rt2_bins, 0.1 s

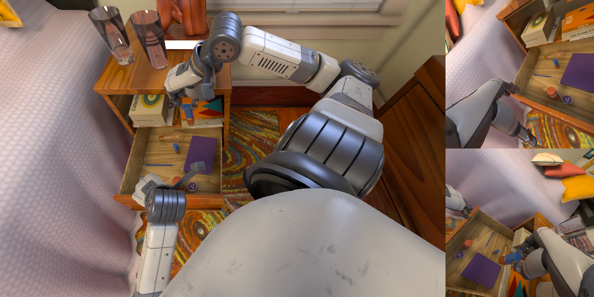R 386 -265 422, 7 -11 -99, 86 51 0, 6, tips 15 32 124, 15 61 125, 7 45 63, -10 43 56, -22 41 51. L 318 -64 260, 0 0 -100, -100 0 0, 96, tips 15 12 123, 21 -106 124, 4 -106 125, -13 -107 122, -28 -104 102. Head -50 60. Camera 83 -52 799, 32 -39 -86, -77 -64 0

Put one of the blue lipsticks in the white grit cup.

0 132 121 145 128 128 117 255 128 128 128 128 128 128 128 128 128 128 128 128 128 128 128 128 128 128 128 128 128 0 128 128 128 128 128 128 128 128 128 128 128 128 128 128 128 128 128
